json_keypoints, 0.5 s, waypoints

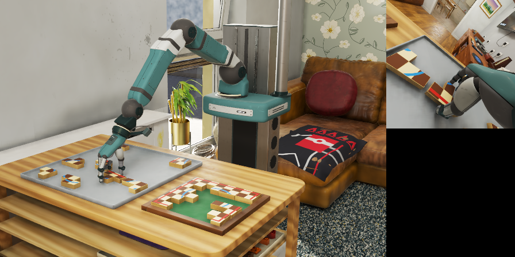R 715 -75 23, 1 0 -100, 99 -14 1, 44, tips 15 7 124, 15 87 126, 6 43 74. Base. Camera 1786 1024 610, -79 -56 -27, -58 82 0
{"arm": {"points": [714.5, -75.1, 142.6, 683.7, -70.2, 22.5, 746.6, -79.2, 22.8], "thumb": [15.5, 6.7, 124.4], "index": [15.1, 87.4, 125.8], "middle": [6.4, 43.2, 74.3]}, "base": [0.0, 0.0, 0.000]}

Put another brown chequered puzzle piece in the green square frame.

{"arm": {"points": [714.4, -75.3, 142.8, 687.3, -70.8, 22.7, 742.8, -78.7, 23.0], "thumb": [15.6, 11.5, 124.4], "index": [15.2, 81.5, 125.8], "middle": [6.4, 43.2, 74.4]}}
